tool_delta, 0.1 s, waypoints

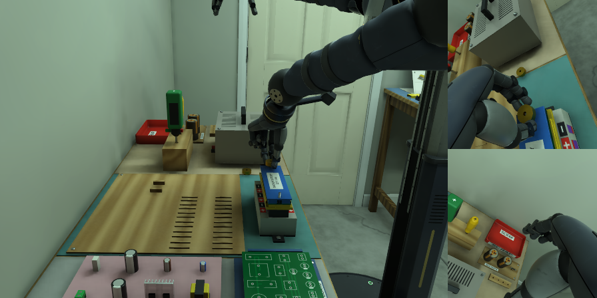R 35 -7 1182, 0 100 0, -100 0 6, 96, tips 15 -12 123, 21 106 124, 4 106 125, -13 107 122, -28 104 102. L 117 330 805, 0 100 -1, 21 -1 -98, 20, tips 16 -29 124, 23 -64 125, 6 -64 125, -10 -40 61, -21 -39 55. Base. Camera 430, 0 35 94, 100 -1 0

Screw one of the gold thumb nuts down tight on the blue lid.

R501499500 L500499500501500578485t499489497i499505499m500505498r500500496l500500497 B500500500
